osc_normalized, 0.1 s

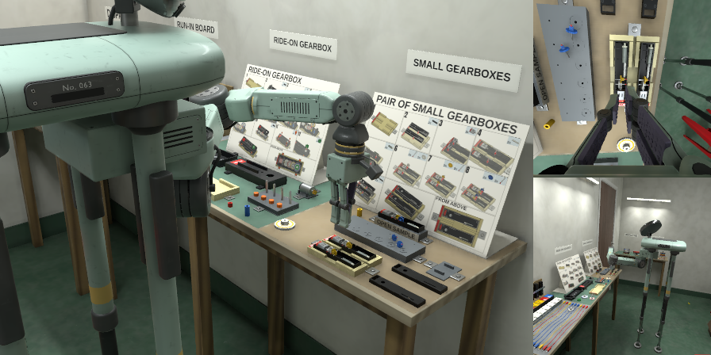R 587 -85 82, -7 -1 -100, -100 -3 7, 10. Base. Camera -261 -836 628, 59 71 -37, 77 -64 -1

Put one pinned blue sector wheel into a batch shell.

[0.032, -0.019, 0.002, -0.050, -0.014, 0.208, 0.78, 0.000, 0.000, 0.000]
